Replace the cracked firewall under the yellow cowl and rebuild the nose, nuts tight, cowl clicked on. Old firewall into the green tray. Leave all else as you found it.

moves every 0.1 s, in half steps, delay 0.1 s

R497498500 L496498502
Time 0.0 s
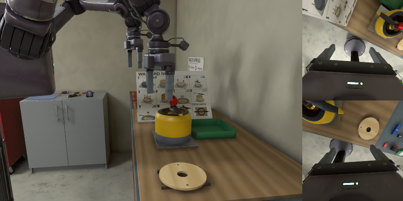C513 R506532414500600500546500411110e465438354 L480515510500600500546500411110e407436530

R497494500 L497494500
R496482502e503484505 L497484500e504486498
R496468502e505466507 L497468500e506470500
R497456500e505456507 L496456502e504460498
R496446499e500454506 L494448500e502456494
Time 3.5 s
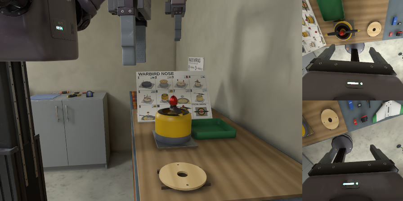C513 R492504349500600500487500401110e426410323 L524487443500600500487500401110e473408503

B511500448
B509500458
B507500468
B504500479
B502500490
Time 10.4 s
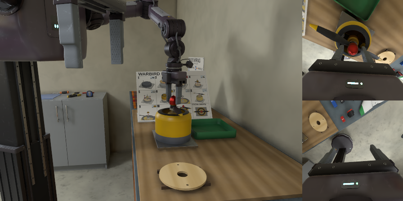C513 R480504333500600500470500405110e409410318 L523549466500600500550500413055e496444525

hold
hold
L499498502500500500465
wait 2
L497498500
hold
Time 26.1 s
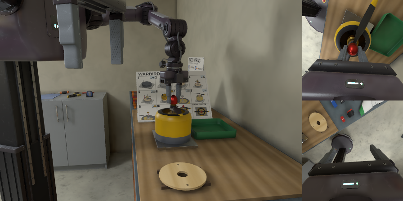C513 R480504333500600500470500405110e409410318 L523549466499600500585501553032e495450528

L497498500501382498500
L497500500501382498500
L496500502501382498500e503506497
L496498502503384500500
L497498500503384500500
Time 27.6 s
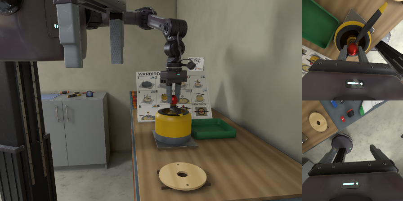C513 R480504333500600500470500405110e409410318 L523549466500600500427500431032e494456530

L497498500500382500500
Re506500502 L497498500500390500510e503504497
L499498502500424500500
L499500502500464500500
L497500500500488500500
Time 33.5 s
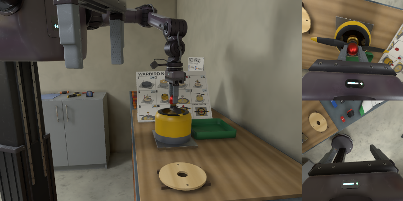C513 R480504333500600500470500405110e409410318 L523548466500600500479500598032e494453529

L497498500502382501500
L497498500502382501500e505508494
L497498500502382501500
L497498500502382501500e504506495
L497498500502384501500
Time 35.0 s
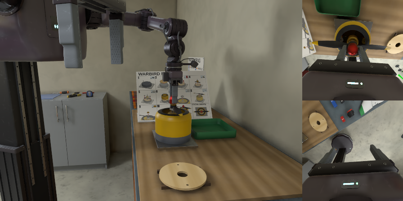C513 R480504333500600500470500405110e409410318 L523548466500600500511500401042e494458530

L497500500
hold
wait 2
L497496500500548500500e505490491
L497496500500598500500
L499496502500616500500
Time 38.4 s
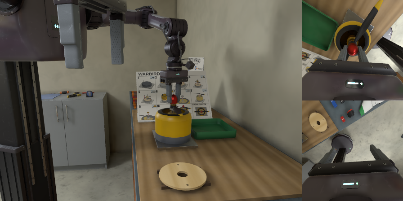C513 R480504333500600500470500405110e409410318 L523548466499600500421500439032e494455529

L497496500501382498500e503506497
L496496502500390500500
L497494500500426500500
L497496500500464500500
hold
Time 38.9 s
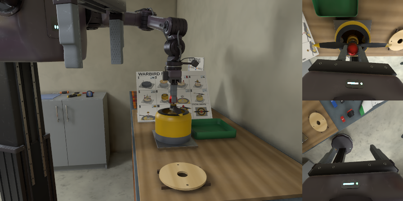C513 R480504333500600500470500405110e409410318 L523547466500600500506500400032e494457530

L499498502500498500500
hold
L497498500
L497496500
L497486500
L500474497500502500500e505478491
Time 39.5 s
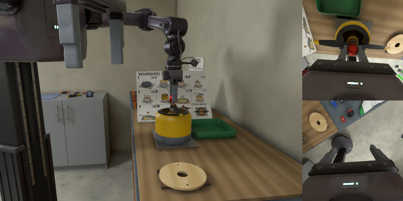C513 R480504333500600500470500405110e409410318 L523547466500600500511500401032e494457530

L508468478500516500500e518462473
L517470456500534500500e529454454
L528490434500550500500e542468430
L538512419500562500500e548488414
L541524414500566500500e546500407
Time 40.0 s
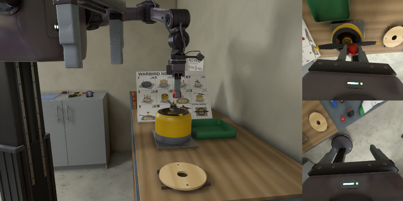C513 R480504333500600500470500405110e409410318 L527541458500600500488500401032e499449521

L539528415498566499500e539506404
L536538420498564499500e530510407
L530550428498558499500
L527564436498552499500
L524574444498544499500
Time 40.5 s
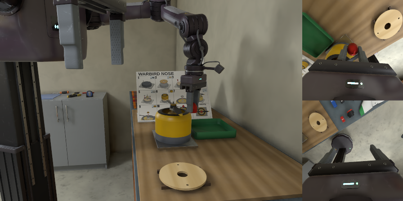C513 R480504333500600500470500405110e409410318 L537550437499600501437500422032e509451496

L522580450498540499500
L524580452498540499500
L522578456498538499500
L519576460498534499500
L512568474500524497500
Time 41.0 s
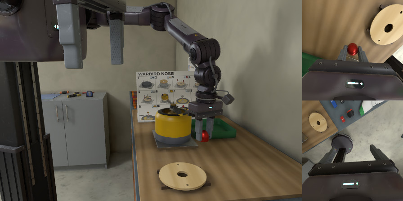C513 R480504333500600500470500405110e409410318 L545573420499600500409499458032e510464473

L506556487500514497500
L501542498
L499530504
L498520506
L499514504
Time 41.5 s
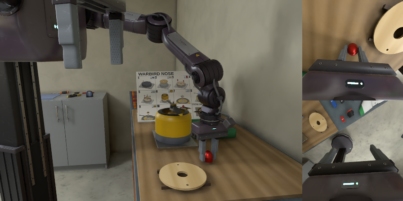C513 R480504333500600500470500405110e409410318 L547587415500600500405500470032e506475463

L497506503
hold
hold
hold
L496502502500500500522
hold
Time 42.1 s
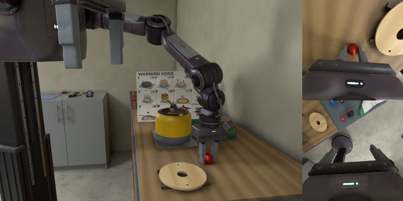C513 R480504333500600500470500405110e409410318 L547589416500600500405500469032e506476462

hold
L497500503
hold
hold
L497490503
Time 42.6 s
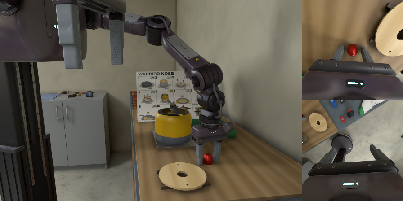C513 R480504333500600500470500405110e409410318 L547590415500600500405500470054e505477462

L497478503
L499458504
L498438506
L493420515
L486410528499502502500
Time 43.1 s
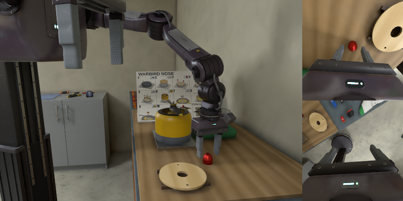C513 R480504333500600500470500405110e409410318 L547581416500600500405500470054e508471466

L481408540499506502497
L476410548502506501500
L474412554502506501500
L470418559502508501500
L467432569502508501496
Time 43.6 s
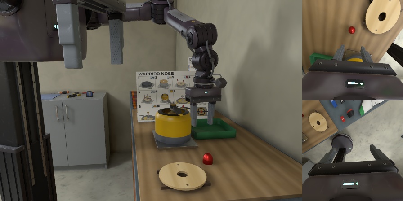C513 R480504333500600500470500405110e409410318 L543557426500600500404500474051e510454485

L460448579499510502500
L457462589499510502500
L455470594502512501500
L455474594502512501500e464484580
L455476588502510501500e459488581
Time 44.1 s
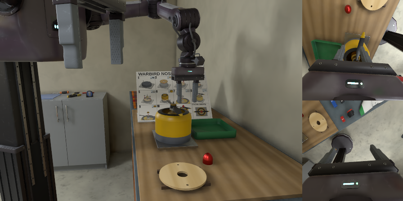C513 R480504333500600500470500405110e409410318 L533544445500600500402500482047e504446510

L460488579502510501497e460498571
L469508563500508500500e467508553
L479522540500504500500
L490528518
L497528503
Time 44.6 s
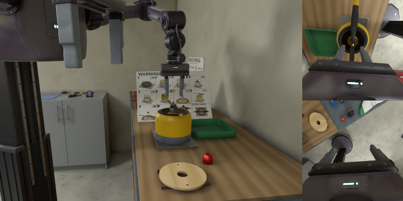C513 R480504333500600500470500405110e409410318 L523542466500600500400500491044e494446528

L498522499
L497512500
L496504502
hold
hold
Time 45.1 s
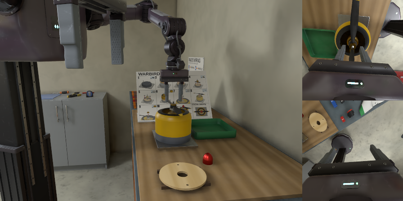C513 R480504333500600500470500405110e409410318 L523548466500600500400500491044e495448528

hold
L500508500499502502500
L500516500
L500522500
L497522500
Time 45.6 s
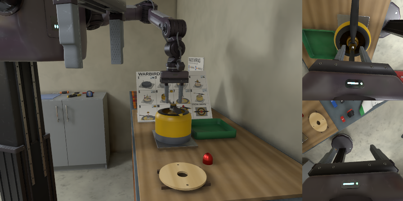C513 R480504333500600500470500405110e409410318 L523549466499600500400499492044e495449527

L496516502
L497510500
L497506500
hold
hold
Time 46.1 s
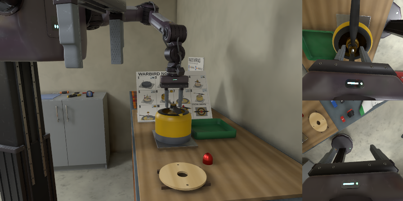C513 R480504333500600500470500405110e409410318 L523554466499600500400499492044e496450526

L500498500500500500466
hold
hold
hold
hold
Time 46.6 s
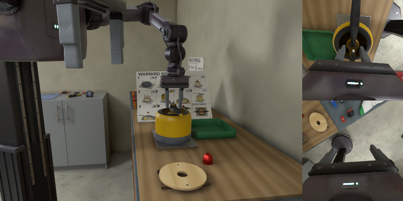C513 R480504333500600500470500405110e409410318 L523554466499600500400499492036e496450526

hold
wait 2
L497498500
L497486500
L499470502
L499450502
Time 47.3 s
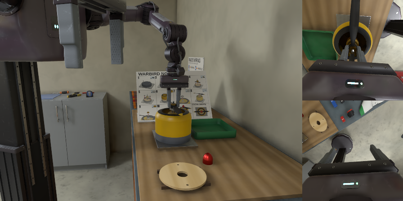C513 R480504333500600500470500405110e409410318 L523553466499600500400499492025e496450527

L494436498e492470503
L478444483e498474496
L458466463e510486482
L443504450e523498467
L438538443
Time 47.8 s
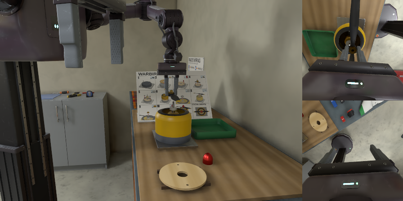C513 R480504333500600500470500405110e409410318 L519540462500600500400500492025e495445527

L436552442
L435554444
L438562449
L446570456e532538430
L455578461e527544433
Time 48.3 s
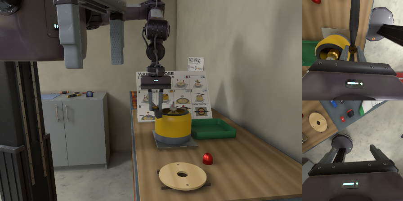C513 R480504333500600500470500405110e409410318 L502554447499600500400499492025e504451512

L461584466e520552440
L464584471
L469580475
L478572483
L487560491
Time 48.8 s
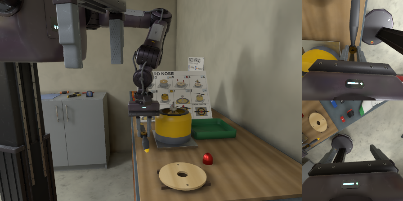C513 R480504333500600500470500405110e409410319 L492577437499600500400499492025e509465496

L494544498
L497530503
L500520503e499506492
L499514502
L499506502
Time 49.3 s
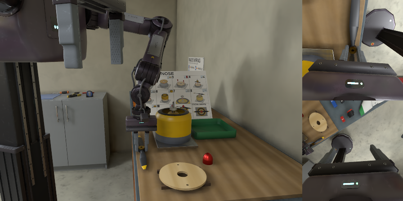C513 R480504333500600500470500405110e409410318 L490589436499600500400499492025e509473492

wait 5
L500500503
hold
hold
hold
L499500502500500500519
hold
hold
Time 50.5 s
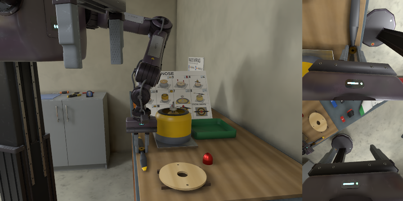C513 R480504333500600500470500405110e409410318 L491590436499600500400499492025e509473491

hold
hold
hold
L497492503
L497480503
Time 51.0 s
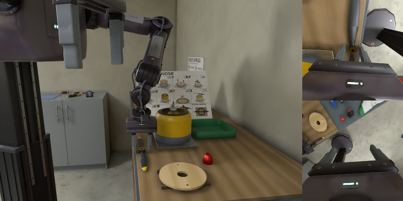C513 R480504333500600500470500405110e409410318 L490590436499600500400499492044e509473491

L502460504
L506440508
L514426517500500500505
L525416527e496440541
L532412533500500500508
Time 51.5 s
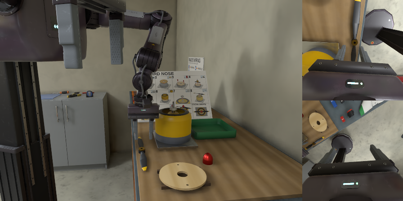C513 R480504333500600500470500405110e409410318 L493575438499600500400499492044e509466497

L537412537
L541416541500500500504
L547424546
L555432553502500501504e470460556
L561442558e468468552
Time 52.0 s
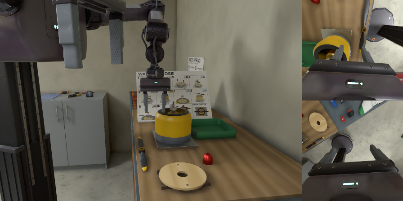C513 R480504333500600500470500405110e409410318 L505552449500600499400500492060e503451514

L564458561e469482547
L564476564e473494540
L558500556e485504524
L540530540e496512510
L521542521501500498503e505512497
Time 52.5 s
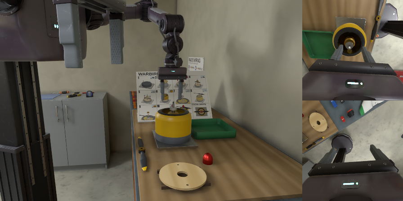C513 R480504333500600500470500405110e409410318 L522546465499600499400499492060e495447527

L506538508
L497528500
L496520499
L497512500e504514498
hold
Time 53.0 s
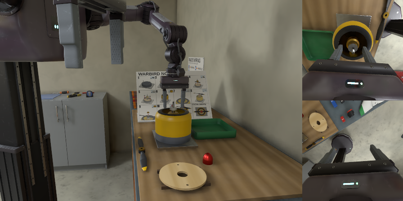C513 R480504333500600500470500405110e409410318 L523555466499600500400499492063e496450526

hold
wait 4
L497498500
L496498499
hold
hold
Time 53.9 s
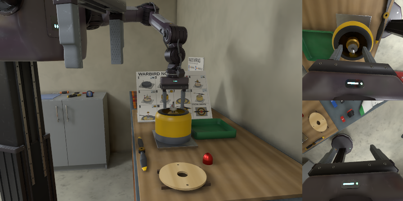C513 R480504333500600500470500405110e409410318 L523555466499600500400499492063e496451526

hold
L499510502498500499500
L497520503
L497528503
L499530502e507528492
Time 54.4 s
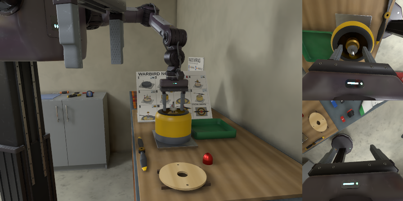C513 R480504333500600500470500405110e409410318 L523558466500600499400500492063e496452526

L499526502e505526494
L497516500501500498533e505512494
L498510499
L498506499
L497504500
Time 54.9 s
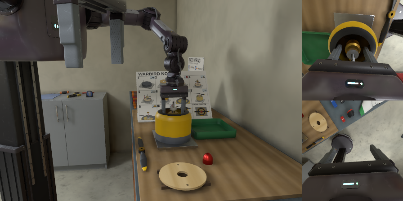C513 R480504333500600500470500405110e409410318 L523564466500600500400500492077e498457525

hold
hold
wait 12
L499488502
L499470502
L499446502
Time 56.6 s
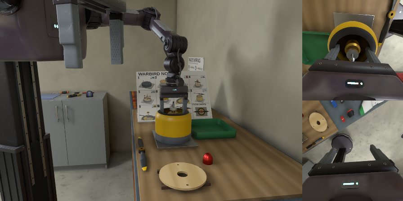C513 R480504333500600500470500405110e409410318 L523563466500600500400500492082e497456525

L496426502
L496408502
L497398500e485460514
L497394500e486446507
L498394499e486438501
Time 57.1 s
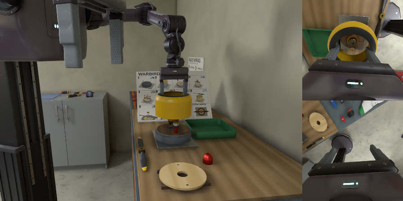C513 R480504333500600500470500405110e409410318 L523542467501600500400501492082e493449530

L503394497e485430493
L508406494e488428484
L535454478e512450462
L563508462e540480436
L576542455e552502426
